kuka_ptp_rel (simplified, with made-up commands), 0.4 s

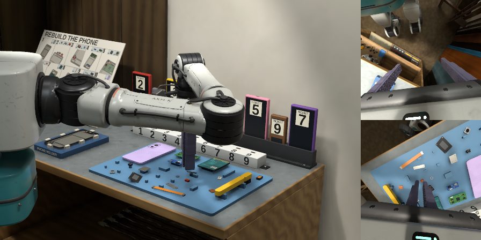R joints 102 109 -94 123 -89 99 -92, 263 -488 60, 0 0 -100, 96 28 0, 14. L joints 116 45 -88 121 -64 97 -101, 337 159 181, 0 0 -100, 0 100 0, 128. Torso joints 266. Camera -1168 -424 639, 95 -3 -31, -3 -100 1

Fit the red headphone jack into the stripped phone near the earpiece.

R: PTP_REL {A1 -1.82, A2 0.13, A3 1.92, A4 -0.84, A5 0.72, A6 -0.19, A7 29.49}
L: PTP_REL {A1 0.24, A2 -0.10, A3 0.17, A4 -0.28, A5 0.32, A6 0.27, A7 -0.06}
SET_torso({t1 -2.6})
